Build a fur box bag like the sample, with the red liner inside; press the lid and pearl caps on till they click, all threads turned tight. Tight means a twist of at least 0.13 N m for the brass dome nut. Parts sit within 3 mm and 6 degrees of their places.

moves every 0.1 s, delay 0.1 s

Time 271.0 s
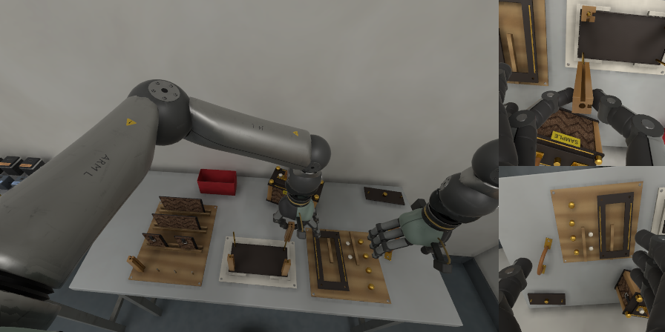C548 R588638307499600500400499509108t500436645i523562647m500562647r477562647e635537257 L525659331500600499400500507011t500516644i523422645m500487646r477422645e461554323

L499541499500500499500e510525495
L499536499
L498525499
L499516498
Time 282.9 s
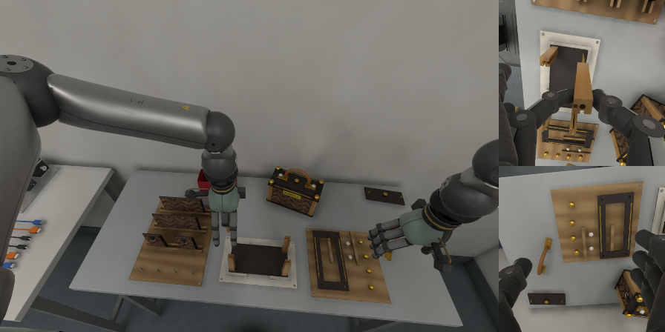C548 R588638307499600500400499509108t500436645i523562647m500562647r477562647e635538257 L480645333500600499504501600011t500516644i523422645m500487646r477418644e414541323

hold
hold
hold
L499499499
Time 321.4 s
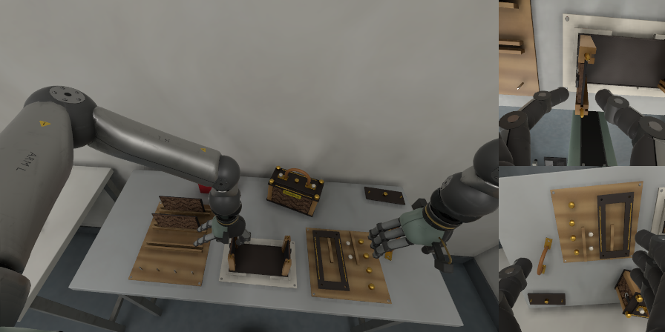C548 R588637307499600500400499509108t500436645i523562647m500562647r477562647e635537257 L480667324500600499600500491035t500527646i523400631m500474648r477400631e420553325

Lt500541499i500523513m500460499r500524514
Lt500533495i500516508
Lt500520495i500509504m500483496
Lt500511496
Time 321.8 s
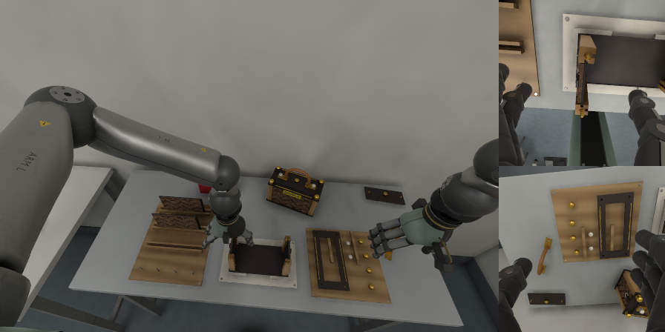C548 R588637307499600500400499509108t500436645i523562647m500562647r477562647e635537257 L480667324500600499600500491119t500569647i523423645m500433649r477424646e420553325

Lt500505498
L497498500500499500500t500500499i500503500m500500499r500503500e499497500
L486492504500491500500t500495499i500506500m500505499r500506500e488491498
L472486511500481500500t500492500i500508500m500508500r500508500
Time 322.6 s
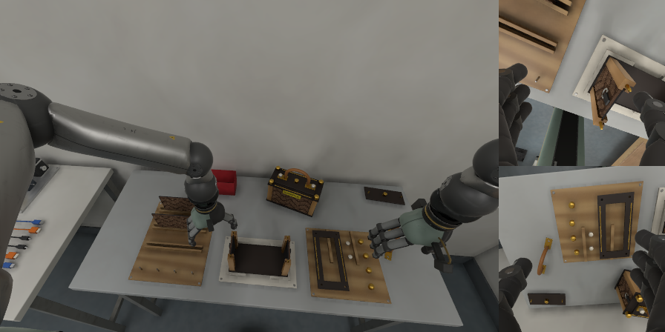C548 R588637307499600500400499509108t500436645i523562647m500562647r477562647e635537257 L459663334500600499591500542105t500563646i523440647m500440647r477440647e397551317

L441500525500457500500t500494500i500511500m500511500r500511500
L440500526501457500500t500494500i500511500m500511500r500511500e468501480
L441500526501458501500t500493499i500511500m500511500r500511500
L444502524500460501500t500492499i500511500m500511500r500511500
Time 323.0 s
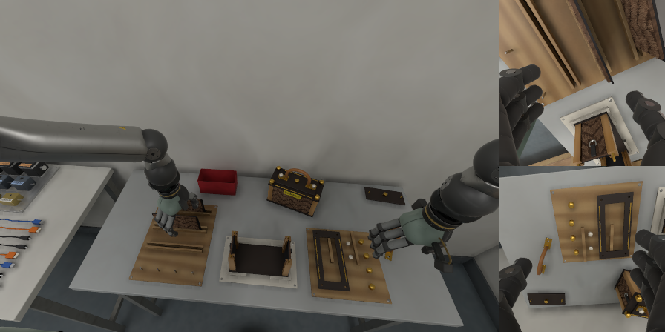C548 R588637307500600500400499509108t500436645i523562647m500562647r477562647e636537257 L433663345501600500546500589085t500556646i523453647m500453647r477453647e382551307

L459514516500471500500t500491500i500511500m500511500r500511500
L475524510501482500500t500490500i500511500m500512500r500512500
L490518504501492500500t500490500i500511500m500512500r500512500
Lt500490500i500512500m500512500r500512500
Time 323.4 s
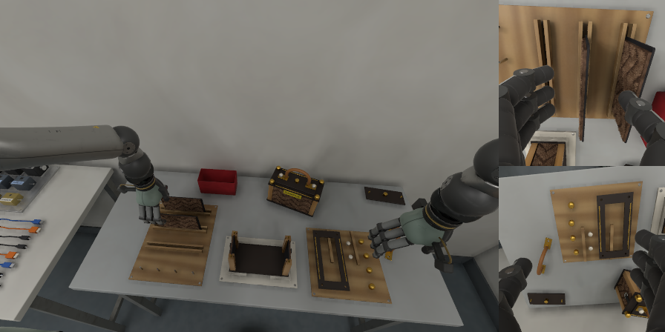C548 R588637307500600500400500509108t500436645i523562647m500562647r477562647e636537257 L418669352501600499510500600065t500548645i523464647m500465647r477465647e380555305

L501499499t500490500i500507500m500506500r500506500
Lt500490500i500506500m500506500r500506500
Lt500489500i500505500
Lt500488500
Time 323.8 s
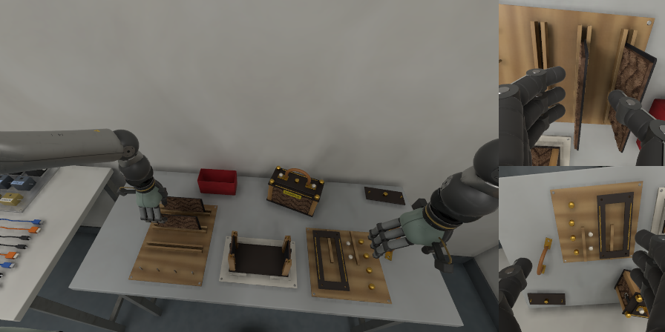C548 R588637307500600500400500509108t500436645i523562647m500562647r477562647e636537257 L418671352501600500508500600044t500537645i523475647m500475647r477475647e379556305

Lt500496499i500503499m500503499r500503499
L501499500t500488496i500507498m500507498r500507498
Lt500497500i500500499m500501500r500501500
Lt500497500i500501500m500501500r500501500
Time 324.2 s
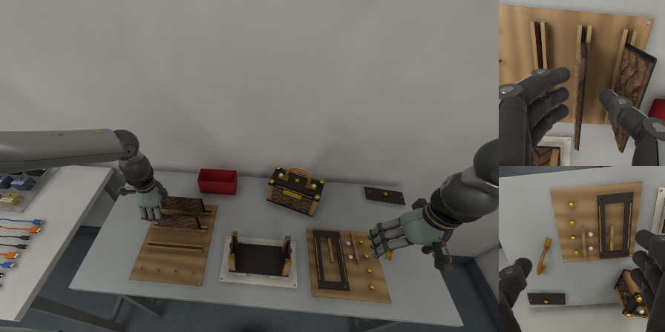C548 R588637307500600500400500509108t500436645i523562647m500562647r477562647e636537257 L418671352501600500508500600029t500527644i523480646m500480646r477480646e380556305

L500499498t500490498i500503499m500503499r500503499
Lt500499501i500498501m500498501r500498501
L500506499t500501501m500497501r500497501
L500520499
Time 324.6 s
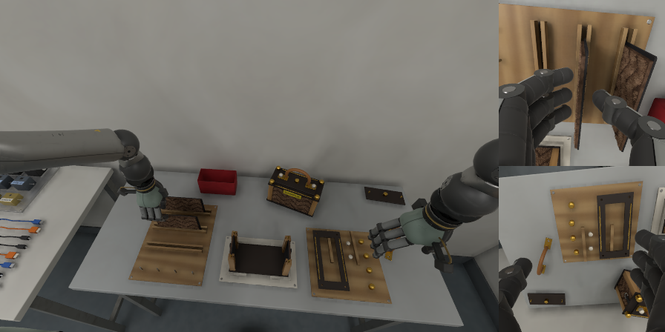C548 R588637307500600500400500509108t500436645i523562647m500562647r477562647e636537257 L418671352501600500508500600022t500520644i523481646m500481646r477481646e380557305

L500532499r500498500
L500539499
L500538499500500500500
L499533499e516518508
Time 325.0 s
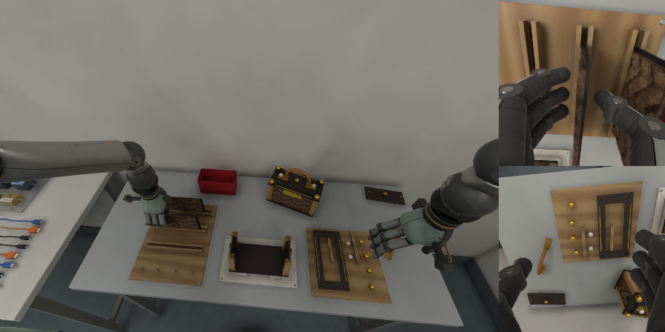C548 R588637307500600500400500509108t500436645i523562647m500562647r477562647e636537257 L418683353501600500508500600026t500523645i523479647m500479647r477479647e383563307

L500521499
hold
hold
L499499499
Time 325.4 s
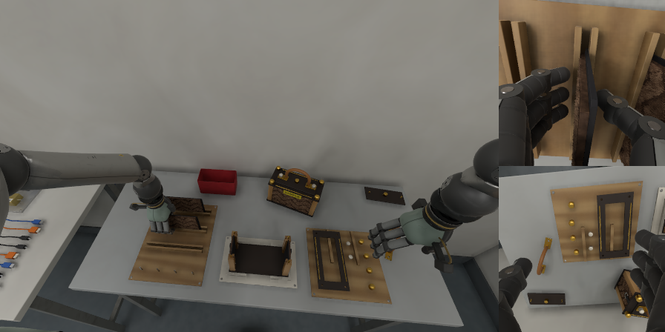C548 R588637306500600500400500509108t500436645i523562647m500562647r477562647e636537256 L418693352500600500508500600026t500523645i523479647m500479647r477478647e388568309

hold
Lt500496500i500504500m500504500r500504500
L500499499t500495500i500505500m500505500r500505500
Lt500495500i500506500m500506500r500505500
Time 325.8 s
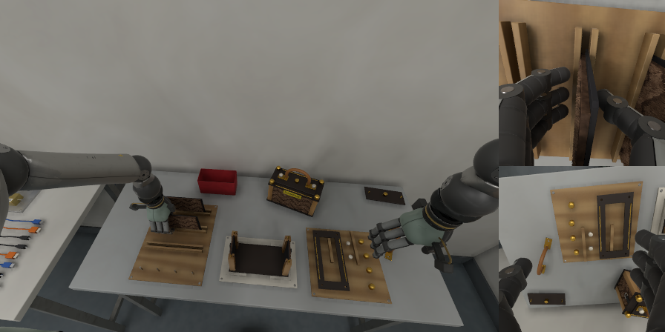C548 R588637307500600500400500509108t500436645i523562647m500562647r477562647e636537257 L418693353501600500508500600025t500522645i523480647m500479647r477479647e388568309

Lt500495500i500506500m500506500r500505500
Lt500495500i500506500m500506500r500505500
Lt500495500i500506500m500506500r500505500
Lt500495500i500506500m500506500r500505500
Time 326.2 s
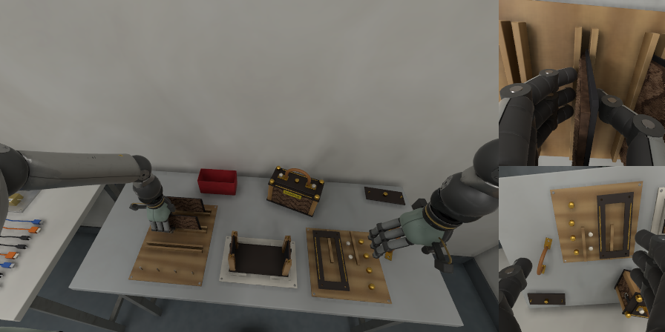C548 R588637307500600500400500509108t500436645i523562647m500562647r477562647e636537257 L418693352500600500508500600012t500516645i523487647m500487647r477485647e387568309

Lt500495500i500506500m500506500r500505500
Lt500499500i500501500m500506500r500505500
Lm500501499r500506500
Lt500493498i500505498m500505498r500503499
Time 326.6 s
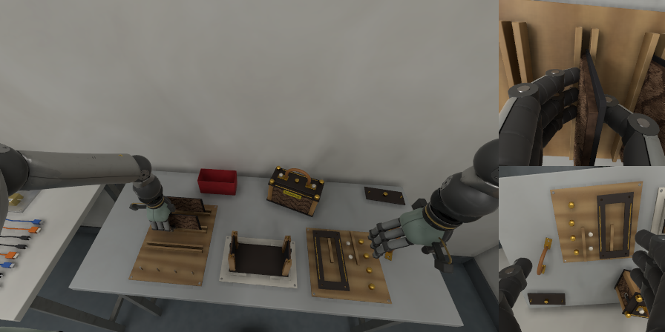C548 R588637307500600500400500509108t500436645i523562647m500562647r477562647e636537257 L418693352500600500508500600005t500514646i523491648m500491648r477491647e387568309

Lt500482491i500511495m500510495r500507496
Lt500473485i500516493m500515493r500512493
Lt500471483i500517492m500517492r500515493
hold
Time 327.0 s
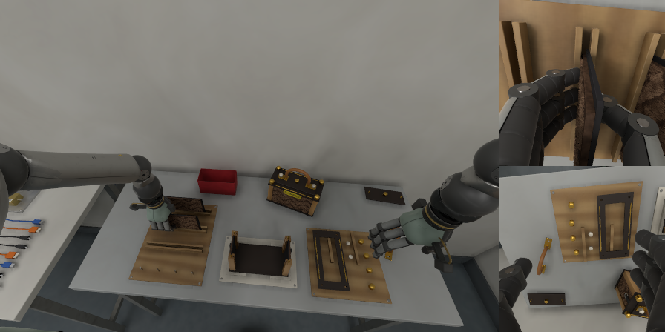C548 R588637307500600500400500509108t500436645i523562647m500562647r477562647e636537257 L418693352501600500508500600002t500512645i523492647m500492647r477492646e388568309

Lt500473484
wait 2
L500484499
L500469499
L499456500
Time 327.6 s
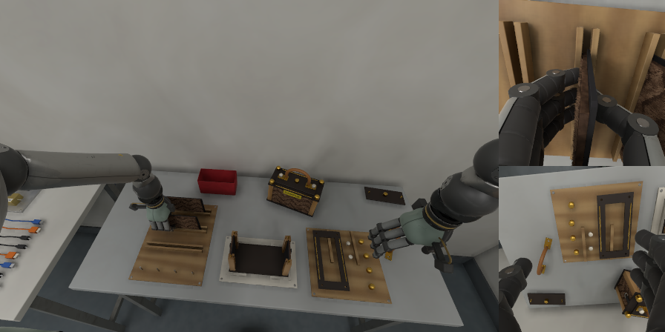C548 R588637307500600500400500509108t500436645i523562647m500562647r477562647e636537257 L418691352500600500508500600002t500511645i523492647m500492647r477492647e387567308

L500450499
L501446498
L505447496499500500500
L517455490498500500500
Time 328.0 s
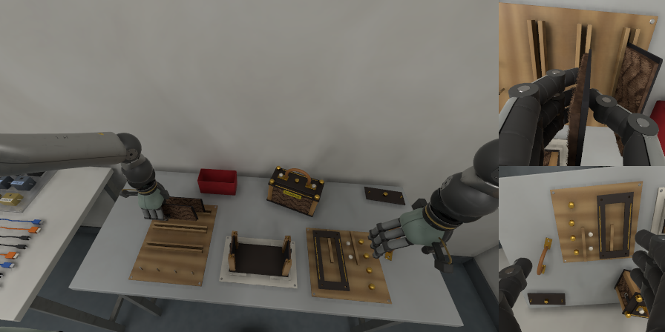C548 R588637307500600500400500509108t500436645i523562647m500562647r477562647e636537257 L418671352501600500508500600001t500511644i523492647m500492647r477492647e380556305

Re499499503 L530467483496500501500e509484508
L540482479496501501500e517492515
L546493477495500501500r500516492e524498520
L547499475495500500500e526502520
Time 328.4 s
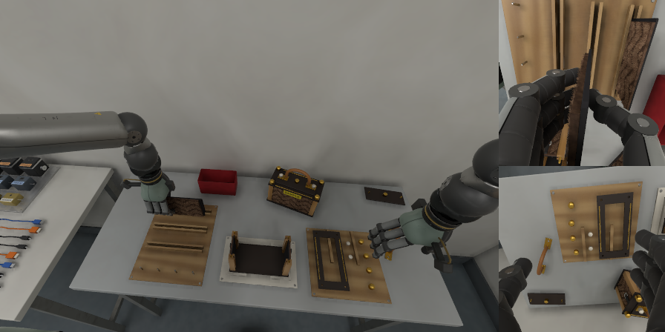C548 R588637307500600500400500509108t500436645i523562647m500562647r477562647e636537257 L430656346500600496509504600001t500511644i523492647m500492647r477492647e381549307

L547499476495500500500
L547500475495500500500
L547500474495500500500
L546499475496500500500
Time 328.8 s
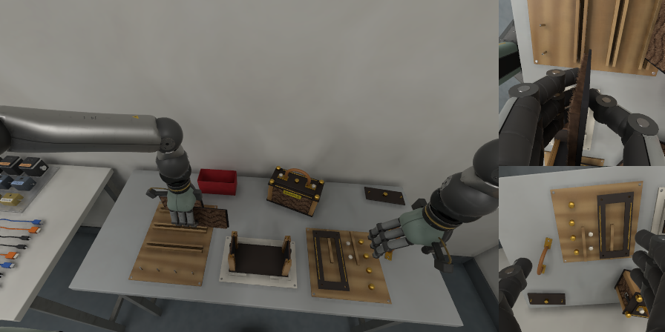C548 R588637307500600500400500509108t500436645i523562647m500562647r477562647e636537257 L451656336499599489508511599001t500511644i523492647m500492647r477492647e393551315

L546499475496500500500e538503517
L547500475495500500500e544496517
L546499475495500500500e545496515
L547499475495500500500
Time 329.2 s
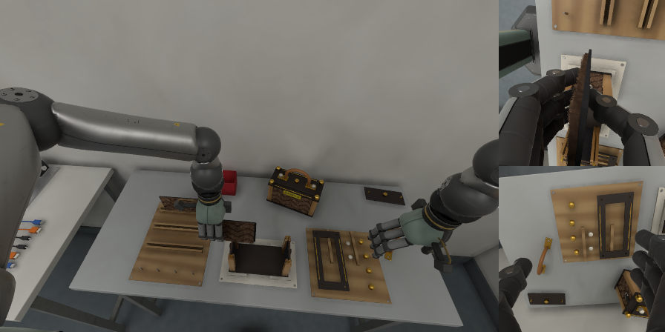C548 R588637307500600500400500509108t500436645i523562647m500562647r477562647e636538257 L471656325498598482508518598001t500511644i523492647m500492647r477492647e410552322

L545501476496500500500
L533510481497500500500
L520516488
L508512494499500499500
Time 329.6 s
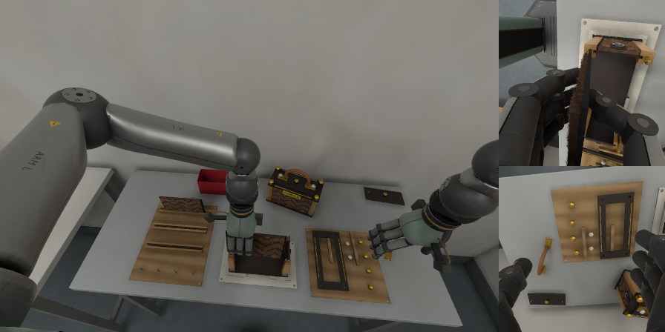C548 R588638307499600500400499509108t500436645i523562647m500562647r477562647e635538257 L490658316497597476508524597001t500511644i523492647m500492647r477492647e427556326

hold
hold
L498499499
hold
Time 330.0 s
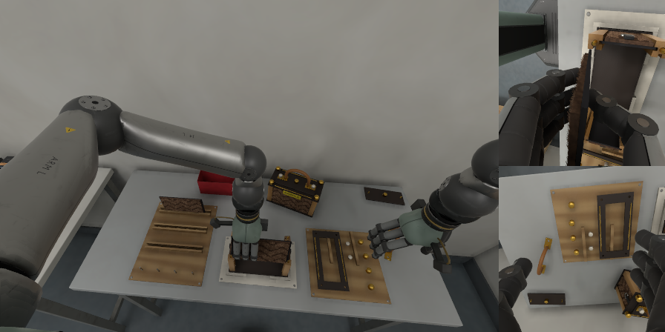C548 R588638307500600500400500509108t500436645i523562647m500562647r477562647e635538257 L492662314498597475508525597001t500511644i523492647m500492647r477492647e429558326

hold
L499504500
L498508500499499499500
L498508499
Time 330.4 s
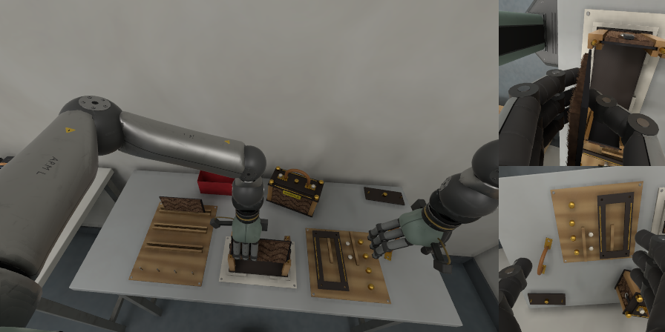C548 R588638307499600500400499509108t500436645i523562647m500562647r477562647e635538257 L492662314498597475508525597001t500511644i523492647m500492647r477492647e429559326

L499505499
L499503499
L499502499
Lt500474485m500518491r500516491
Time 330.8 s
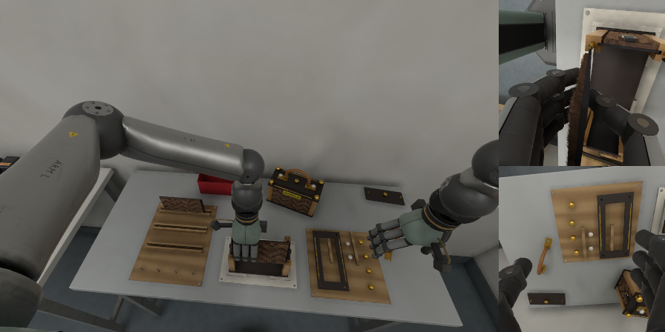C548 R588638307499600500400499509108t500436645i523562647m500562647r477562647e635538257 L492665314499597474508526596001t500511644i523492647m500492647r477492647e429561325

hold
hold
hold
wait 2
L499500501500499500500
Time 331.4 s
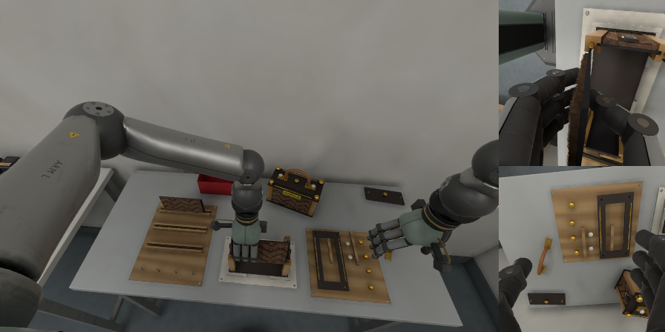C548 R588638307499600500400499509108t500436645i523562647m500562647r477562647e635538257 L492666314498597474508526596001t500511644i523492647m500492647r477492646e429561326

L499500503
L500500503500499500500
L500500502501498500500
L499500499504499499500
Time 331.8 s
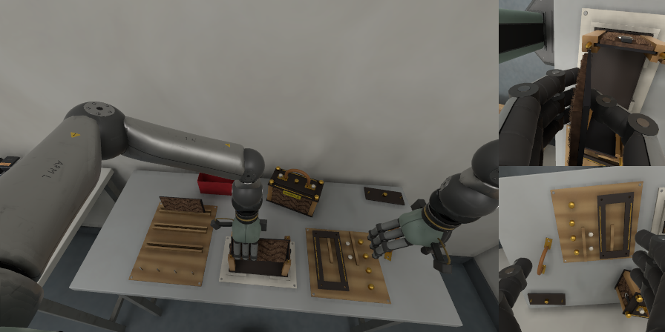C548 R588638307499600500400499509108t500436645i523562647m500562647r477562647e635538257 L492666316498597474506526596001t500511644i523492647m500492647r477492646e430561326

L498500496508500499500
L498501493510501499500
L498501493509501499500
L498501495505501499500
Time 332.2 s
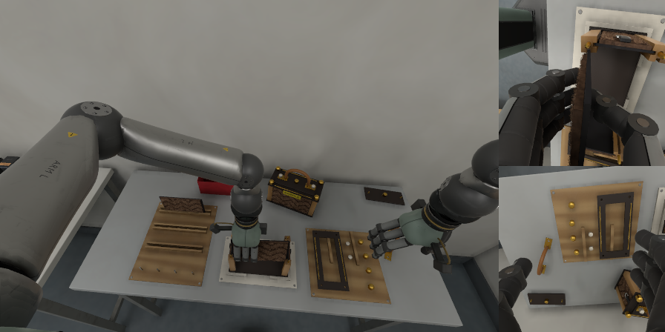C548 R588638307499600500400499509108t500436645i523562647m500562647r477562647e635538257 L492666314499599485506515599001t500511644i523492647m500492647r477492646e428561326

hold
hold
hold
hold
hold
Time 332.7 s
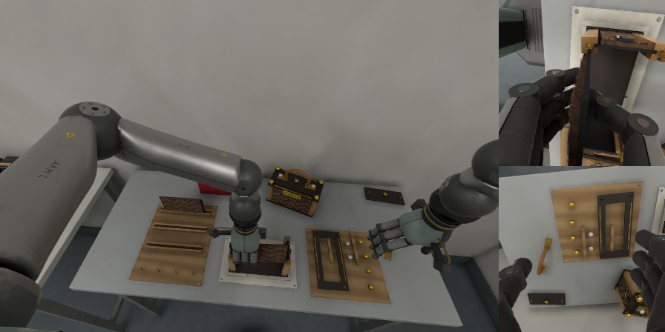C548 R588638307499600500400499509108t500436645i523562647m500562647r477562647e635538257 L492667314500599488507512599001t500511644i523492647m500492647r477492646e428561325

hold
L498500499
hold
hold
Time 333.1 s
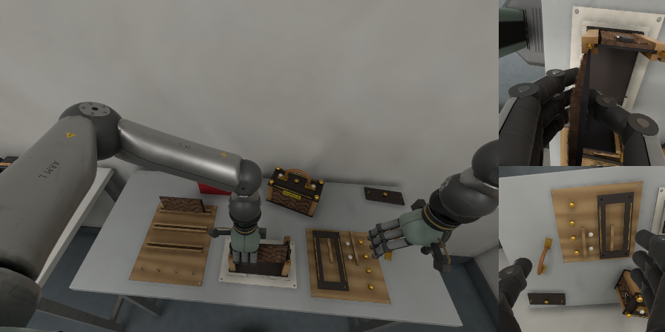C548 R588638307499600500400499509108t500436645i523562647m500562647r477562647e635538257 L492667314500599488507512599001t500511644i523492647m500492647r477492646e427561325

hold
L499493499
L499488499500500501500
L499489499499501501500
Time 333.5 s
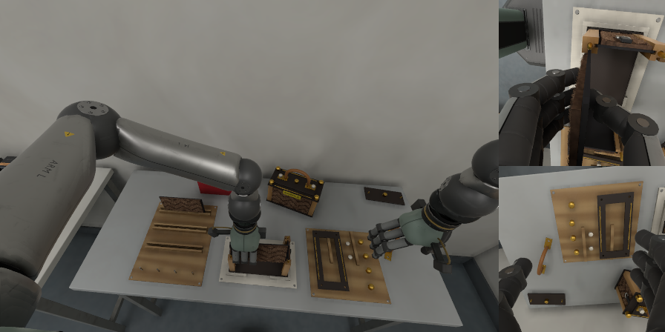C548 R588638307499600500400499509108t500436645i523562647m500562647r477562647e635538257 L492665314500599488507512599001t500511644i523492647m500492647r477492646e427560325

L499494499497501501500
L500497500497501501500
L500498501498500501500
L499498500497500501500
